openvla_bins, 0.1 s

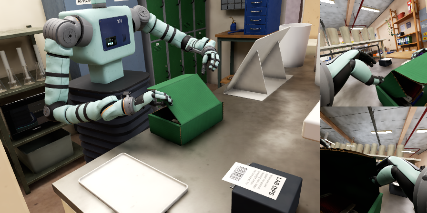R 28 -13 846, 92 23 31, 39 -52 -76, 0, tips 11 36 102, 17 48 104, 2 49 104. L 185 -143 980, -30 88 -37, -40 24 89, 43, tips 13 -12 104, 18 -67 105, 3 -67 105. Base. Camera 456, -9 -91 -39

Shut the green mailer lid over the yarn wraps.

128 128 128 128 128 128 0 128 128 128 128 128 128 128 128 128 122 126 126 139 122 128 153 128 129 128 128 127 128 128 127 128 128 128 128
